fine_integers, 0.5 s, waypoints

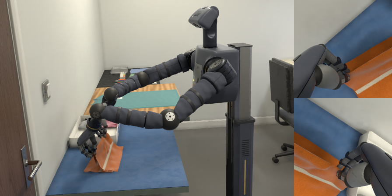R 629 11 94, -23 7 -97, 93 -28 -24, 0, tips 16 42 123, 22 56 126, 4 54 125, -13 49 122, -27 51 109. L 688 208 91, -25 -5 -97, -93 28 23, 0, tips 15 -38 125, 21 -51 126, 4 -49 126, -13 -47 122, -28 -49 109. Base. Camera 634 1751 748, -13 -96 -26, -99 15 -6
62917,1095,9445,-23579,-17567,2051,0,1614,4191,12314,2171,5613,12567,422,5369,12487,-1271,4949,12187,-2715,5113,10886,68796,20792,9063,17510,-23131,-1658,0,1521,-3798,12487,2114,-5106,12587,450,-4894,12551,-1277,-4745,12207,-2812,-4857,10875,0,0,0

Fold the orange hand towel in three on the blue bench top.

57339,2796,13383,-24189,-18007,1300,0,1648,5485,11803,2060,4536,12165,438,5070,12355,-1272,5029,12187,-2707,5110,10887,63522,22383,12970,17704,-23601,-685,19,1717,-5846,11708,1983,-3917,12115,474,-4474,12290,-1276,-4825,12206,-2799,-4846,10870,-11,0,1
